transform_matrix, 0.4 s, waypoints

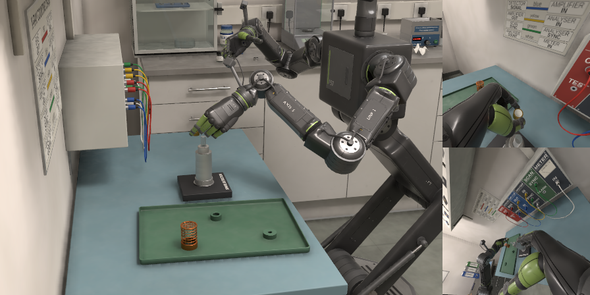R 354 -203 1145, -1 100 -6, 96 0 -27, 96, tips 15 -12 123, 21 106 124, 4 106 125, -13 107 122, -28 104 102. L 615 157 995, 56 -46 -69, -65 -76 -1, 9, tips 16 -29 124, 16 -61 125, 7 -45 63, -10 -43 56, -22 -42 51. Base. Camera 987 1615 1519, -27 -89 -36, -96 29 0
right matrix: 0.275 0.962 -0.012 0.354 0.062 -0.005 0.998 -0.203 0.960 -0.275 -0.061 1.145; gripper: 0.096; thumb: 0.015 -0.012 0.123; index: 0.021 0.106 0.124; middle: 0.004 0.106 0.125; ring: -0.013 0.107 0.122; little: -0.028 0.104 0.102
left matrix: 0.521 -0.645 0.558 0.615 -0.453 -0.764 -0.460 0.157 0.723 -0.014 -0.691 0.995; gripper: 0.009; thumb: 0.016 -0.029 0.124; index: 0.016 -0.061 0.125; middle: 0.007 -0.045 0.063; ring: -0.010 -0.043 0.056; little: -0.022 -0.042 0.051
base: 0.000 0.000 0.000

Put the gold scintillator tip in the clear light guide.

right matrix: 0.274 0.962 -0.012 0.354 0.063 -0.006 0.998 -0.202 0.960 -0.274 -0.062 1.145
left matrix: 0.481 -0.708 0.517 0.584 -0.493 -0.706 -0.508 0.135 0.725 -0.010 -0.689 0.991; gripper: 0.000; thumb: 0.017 -0.040 0.121; index: 0.017 -0.051 0.122; ring: -0.011 -0.043 0.056; little: -0.021 -0.041 0.052
